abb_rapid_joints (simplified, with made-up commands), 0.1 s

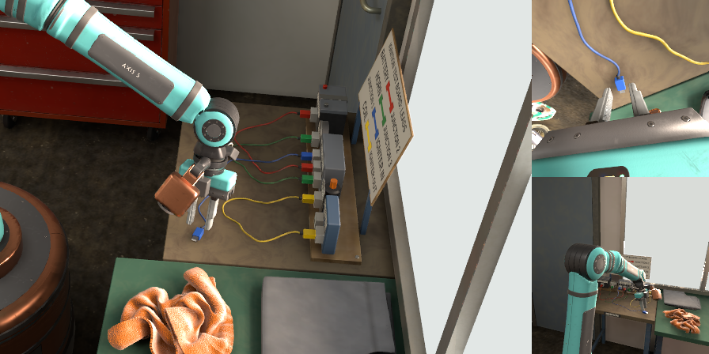R joints 13 5 113 -18 64 103, 632 -194 40, -8 -26 -96, 95 -31 0, 30. Camera 673 -1550 1312, 5 77 -64, 99 2 10
MoveAbsJ [13.0,5.1,113.1,-17.5,64.1,102.9], v10, fine, tool0;
g_MoveTo 29.9;

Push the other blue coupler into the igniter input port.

MoveAbsJ [12.9,5.4,113.4,-17.6,63.5,103.1], v20, fine, tool0;
